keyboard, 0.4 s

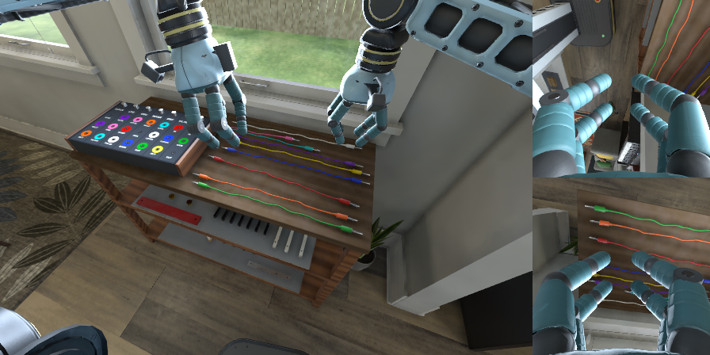R 172 275 365, 0 100 0, -98 0 17, 21, tips 19 -19 131, 19 19 131, -19 19 131, -19 -19 131. L -64 220 292, 24 95 -18, 22 12 97, 20, tips 19 18 131, 19 -18 131, -19 -18 131, -19 19 131. Base. Camera 564, 0 75 67, 100 0 0

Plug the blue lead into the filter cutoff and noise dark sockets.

R> x1 L> a30 r14 w19 i7 q2 j11 x1
